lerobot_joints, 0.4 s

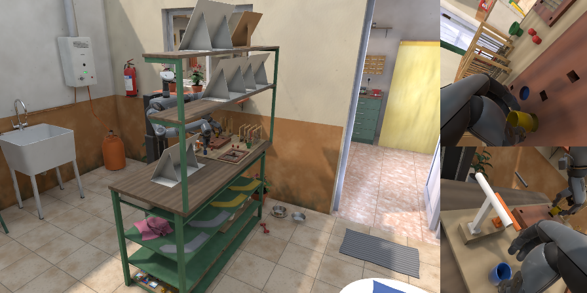R joints 49 41 -38 92 98 -94 -72, 531 -96 974, 1 -1 -100, -54 84 -1, 42, tips 17 17 124, 26 76 125, 6 76 124, -13 41 67. L joints 77 80 -83 131 -129 90 -96, 437 239 991, -11 32 -94, -95 -31 0, 24, tips 17 -28 123, 25 -68 125, 6 -68 124, -13 -42 57. Torso joints 709. Base. Camera 1816 -1952 1857, -49 80 -36, 85 52 0
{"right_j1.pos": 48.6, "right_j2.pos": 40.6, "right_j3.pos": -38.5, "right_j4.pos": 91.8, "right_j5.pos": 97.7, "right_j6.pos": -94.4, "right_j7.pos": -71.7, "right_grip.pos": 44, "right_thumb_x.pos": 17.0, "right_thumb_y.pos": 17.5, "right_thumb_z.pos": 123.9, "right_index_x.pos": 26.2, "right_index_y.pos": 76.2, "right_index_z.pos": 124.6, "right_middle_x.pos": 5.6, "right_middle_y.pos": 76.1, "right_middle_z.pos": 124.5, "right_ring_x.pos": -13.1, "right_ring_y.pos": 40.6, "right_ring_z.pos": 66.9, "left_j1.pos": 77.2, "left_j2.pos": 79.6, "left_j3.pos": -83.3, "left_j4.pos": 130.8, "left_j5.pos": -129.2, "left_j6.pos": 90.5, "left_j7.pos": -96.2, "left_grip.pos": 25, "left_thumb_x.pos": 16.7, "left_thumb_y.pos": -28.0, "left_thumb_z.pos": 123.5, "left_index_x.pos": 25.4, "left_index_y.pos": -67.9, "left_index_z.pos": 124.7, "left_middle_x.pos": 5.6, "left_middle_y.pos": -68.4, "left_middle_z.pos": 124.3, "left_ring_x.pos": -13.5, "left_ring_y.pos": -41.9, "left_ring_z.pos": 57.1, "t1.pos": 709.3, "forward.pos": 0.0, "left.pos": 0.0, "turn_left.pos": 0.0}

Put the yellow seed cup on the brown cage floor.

{"right_j1.pos": 48.6, "right_j2.pos": 40.6, "right_j3.pos": -38.5, "right_j4.pos": 91.7, "right_j5.pos": 97.6, "right_j6.pos": -94.3, "right_j7.pos": -71.7, "right_grip.pos": 44, "right_thumb_x.pos": 17.1, "right_thumb_y.pos": 17.2, "right_thumb_z.pos": 123.9, "right_index_x.pos": 26.1, "right_index_y.pos": 76.1, "right_index_z.pos": 124.3, "right_middle_x.pos": 5.6, "right_middle_y.pos": 75.7, "right_middle_z.pos": 124.6, "right_ring_x.pos": -13.1, "right_ring_y.pos": 40.8, "right_ring_z.pos": 67.0, "left_j1.pos": 76.3, "left_j2.pos": 81.2, "left_j3.pos": -83.2, "left_j4.pos": 131.7, "left_j5.pos": -130.1, "left_j6.pos": 88.0, "left_j7.pos": -94.9, "left_grip.pos": 10, "left_thumb_x.pos": 17.9, "left_thumb_y.pos": -41.9, "left_thumb_z.pos": 119.8, "left_index_x.pos": 24.5, "left_index_y.pos": -60.4, "left_index_z.pos": 123.0, "left_middle_x.pos": 5.6, "left_middle_y.pos": -61.4, "left_middle_z.pos": 122.0, "left_ring_x.pos": -13.3, "left_ring_y.pos": -41.5, "left_ring_z.pos": 57.3, "t1.pos": 709.3, "forward.pos": 0.0, "left.pos": 0.0, "turn_left.pos": 0.0}
